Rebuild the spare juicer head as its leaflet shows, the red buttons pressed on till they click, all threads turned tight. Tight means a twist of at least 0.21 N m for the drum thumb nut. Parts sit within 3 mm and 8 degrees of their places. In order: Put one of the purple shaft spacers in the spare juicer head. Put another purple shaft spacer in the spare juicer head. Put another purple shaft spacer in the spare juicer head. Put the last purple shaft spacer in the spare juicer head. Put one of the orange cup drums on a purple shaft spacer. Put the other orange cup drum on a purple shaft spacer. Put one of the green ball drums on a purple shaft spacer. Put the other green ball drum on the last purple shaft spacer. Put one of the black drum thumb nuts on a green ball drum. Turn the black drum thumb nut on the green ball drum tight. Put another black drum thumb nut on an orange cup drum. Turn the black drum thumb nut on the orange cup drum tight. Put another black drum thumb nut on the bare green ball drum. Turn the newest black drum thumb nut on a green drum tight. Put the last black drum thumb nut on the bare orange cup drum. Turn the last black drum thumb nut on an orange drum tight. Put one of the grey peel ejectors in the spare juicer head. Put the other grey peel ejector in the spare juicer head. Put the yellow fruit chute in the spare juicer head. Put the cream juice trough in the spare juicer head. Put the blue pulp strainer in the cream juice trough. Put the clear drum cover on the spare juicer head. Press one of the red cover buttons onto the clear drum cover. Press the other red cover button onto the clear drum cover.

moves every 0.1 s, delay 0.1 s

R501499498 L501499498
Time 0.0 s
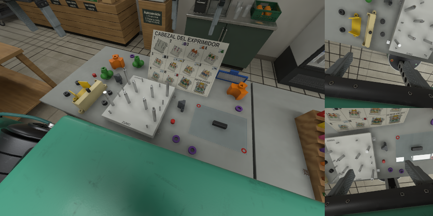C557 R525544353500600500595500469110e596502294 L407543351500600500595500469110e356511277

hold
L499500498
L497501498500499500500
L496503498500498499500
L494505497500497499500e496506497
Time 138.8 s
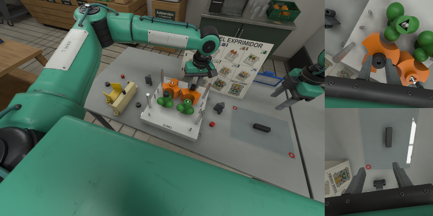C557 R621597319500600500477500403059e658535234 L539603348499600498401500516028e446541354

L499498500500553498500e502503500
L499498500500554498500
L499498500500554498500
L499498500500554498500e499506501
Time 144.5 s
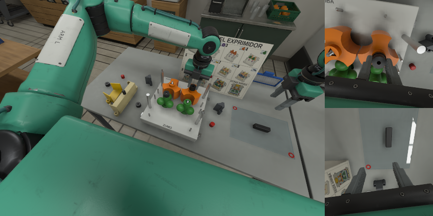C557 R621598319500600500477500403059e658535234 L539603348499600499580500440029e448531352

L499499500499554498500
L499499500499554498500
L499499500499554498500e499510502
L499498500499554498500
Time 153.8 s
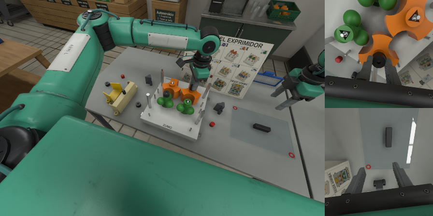C557 R621597319500600500477500403059e658535234 L539603348499600499489501599027e446544354

L499498500500490499500
L499499499499472500500
L499500499499455501500e501498500
L499500499500448501500
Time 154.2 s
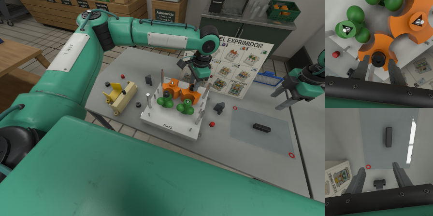C557 R621597319500600500477500403059e658535234 L539603348500600498461502592041e446544354

L499499499500447501500e503493499
L498499499500446501500
L498498500500446501500
L498499499500446501500
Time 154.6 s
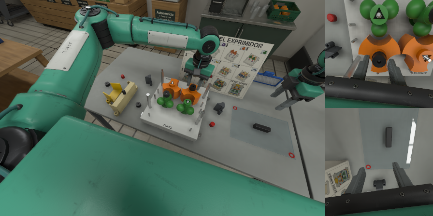C557 R621597319500600500477500403059e658535234 L539603348500600499407501536041e446541354

L499500499500446501500e504493499
L499500499500446501500
L499499499500446501500
L498499499500447501500e502494499
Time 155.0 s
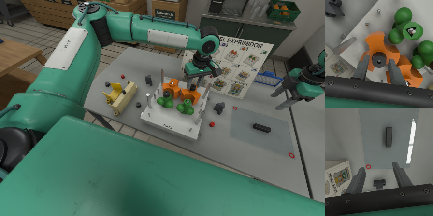C557 R621598319500600500477500403059e658535234 L539603348500600498410499456041e446539354

L499498500500446501500
L499498499500446501500
L499500499500445501500e503495499
L499500499500445501500
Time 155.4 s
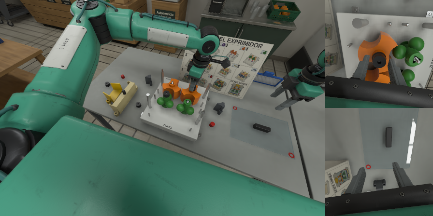C557 R621598319500600500477500403059e658535234 L539603348500600499470499405041e447536353

L499499500500446501500e502494499
L498499499500447501500
L498499499500446501500e503492498
L499499499500446501500
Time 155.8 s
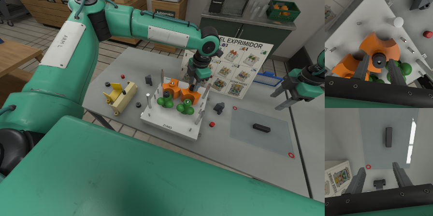C557 R621598319500600500477500403059e658535234 L539603348500600499549499413041e447533352

L499498500500446501500e503492498
L499499499500446501500
L499499499500446501500e503491498
L499500499500446501500
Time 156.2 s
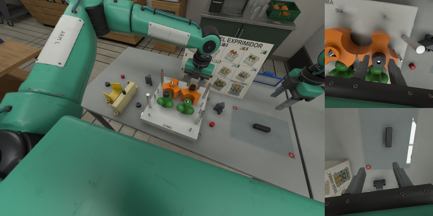C557 R621597319500600500477500403059e658535234 L539603348499600499597500476041e448529352

L499499500500446500500e503490497
L498499499500446501500
L498498499500446501500
L499499499500446501500e504488496
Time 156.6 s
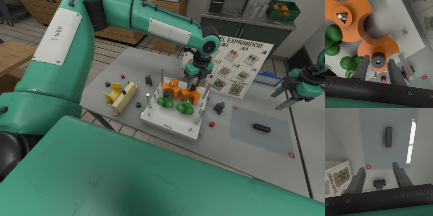C557 R621598319500600500477500403059e658535234 L539603348499600498584501554041e449524350

L499499500501450501500
L499499499501469500500
L498499499500489500500
L498499500
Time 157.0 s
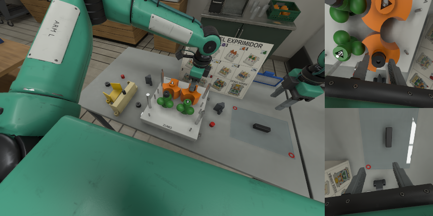C557 R621598319500600500477500403059e658535234 L539603348500600499540501592041e450520349

hold
L499499499500501500460
L499499499500505499500
L499499499500512499500
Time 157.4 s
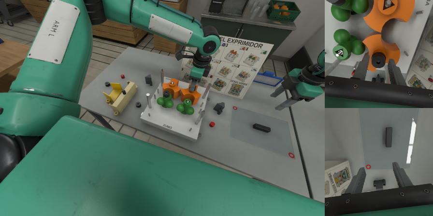C557 R621598319500600500477500403059e658535234 L539603348499600498541502591030e450521349

L499499500500529499500
L499499500500546499500e499511504
L499499500500554499500
L499499500500555498500
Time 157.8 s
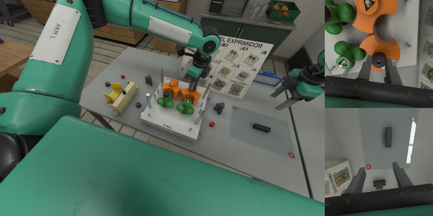C557 R621598319500600500477500403059e658535234 L539603348499600498580501559029e449525350

L499499500500556498500e498512503
L499499500500555498500
L499499500501555498500
L499499500500555498500e498511503
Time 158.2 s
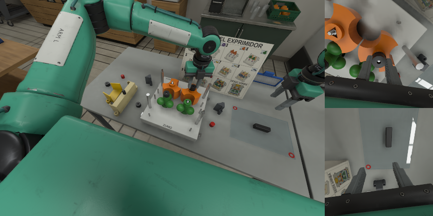C557 R621597319500600500477500403059e658535234 L539603348499600498598501480029e448530352

L499499500500556498500
L499499500500556498500e499509502
L499499500500555498500
L499499500500555498500e499509502
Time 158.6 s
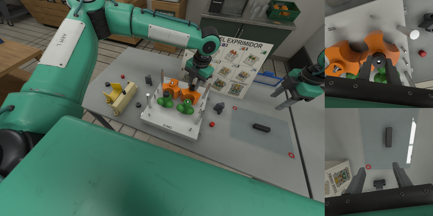C557 R621598319500600500477500403059e658535234 L539603348499600499550499414028e447534353

L499499500500555498500
L499499500499555499500
L499499500499555499500e500507501
L499498500500556498500
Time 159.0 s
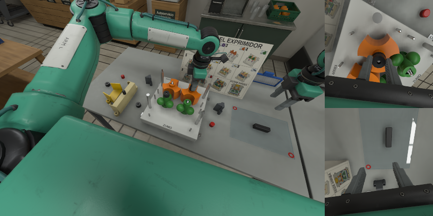C557 R621598319500600500477500403059e658535234 L539603348499600499470498405028e447537353

L499498500500556498500
L499498500500551499500e501506501
L499498500500532499500
hold
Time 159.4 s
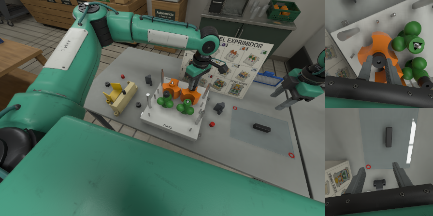C557 R621598319500600500477500403059e658535234 L539603348500600498412499452028e446540354

L499498500501502500500
hold
L499498500500502499500
L499498500500515499500
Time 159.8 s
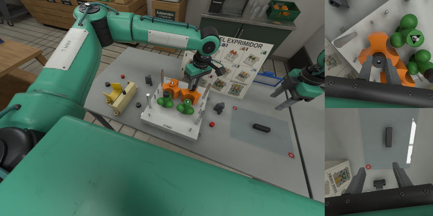C557 R621598319500600500477500403059e658535234 L539603348499600498410499457028e446540354

L499498500500528499500
L500498499500534499500e501501500
L499498499500536499500
L499498499501537499500
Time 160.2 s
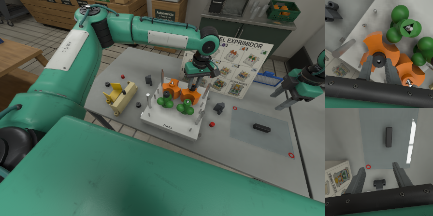C557 R621598319500600500477500403059e658535234 L539603348499600498400499496027e447541354

L499498499500537498500
L499498499500538499500e501503500
L499499499500538499500
L499499499500538499500
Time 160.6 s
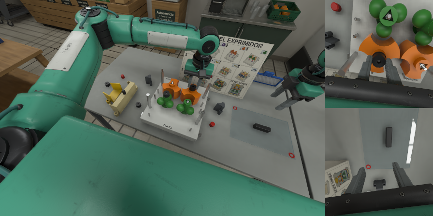C557 R621597319500600500477500403059e658535233 L539602348499600499412500548030e446542354

L499499499500535499500
L499499500500522499500
hold
hold
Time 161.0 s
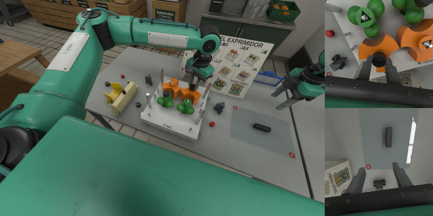C557 R621597319500600500477500403059e658535234 L539602348500600499438501579028e446543354

L498499499500500500500
hold
L498499499500500500514
hold
hold
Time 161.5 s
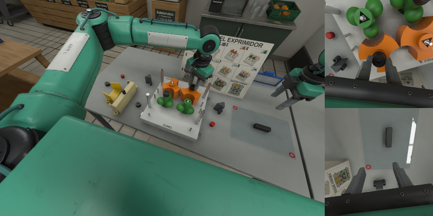C557 R621597319500600500477500403059e658535234 L539602348500600499439501579041e446543354

hold
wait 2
L499498499
L497491499500498500500e498494500
L492484499500494500500e494488499
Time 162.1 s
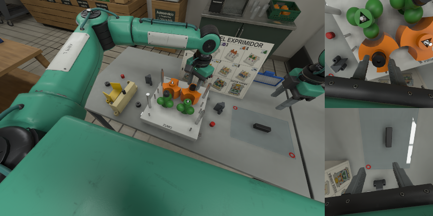C557 R621598319500600500477500403059e658535234 L539601348500600498438501578041e446543354

L478483499500485500500
L465487497500476500500
L458492497500470500500
L455499497500468500503
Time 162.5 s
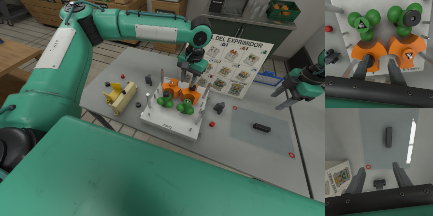C557 R621597319500600500477500403059e658535234 L526596347501600499416501554041e433539353

L454505497500467500500e456499493
L454509496500466501507
L454511496500467501500
L453513497500467501506
